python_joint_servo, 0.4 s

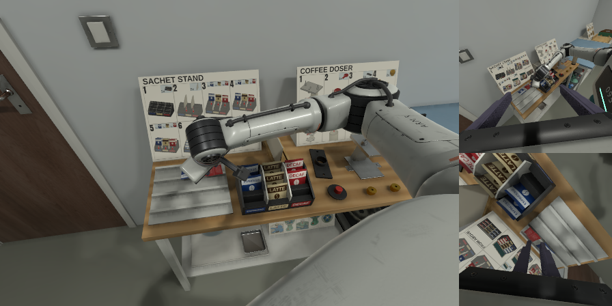R joints 76 43 -90 116 46 -91 59, 510 -215 118, 47 -22 -85, -18 92 -34, 23. L joints 68 45 -12 135 -76 90 25, 333 83 463, 34 -78 -53, -90 -44 7, 128. Torso joints 396. Base. Camera 139 -44 569, 60 -39 -70, -54 -84 0
right.servo_j([1.327, 0.749, -1.565, 2.022, 0.796, -1.594, 1.026])
right.gripper.move(0.023)
left.servo_j([1.191, 0.778, -0.210, 2.361, -1.318, 1.564, 0.436])
left.gripper.move(0.128)
torso.move(0.396)
base.move(0.000, 0.000, 0.000)

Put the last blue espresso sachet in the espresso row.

right.servo_j([1.384, 0.516, -1.845, 1.877, 0.552, -1.543, 0.580])
left.servo_j([1.182, 0.780, -0.208, 2.366, -1.320, 1.561, 0.433])
torso.move(0.398)
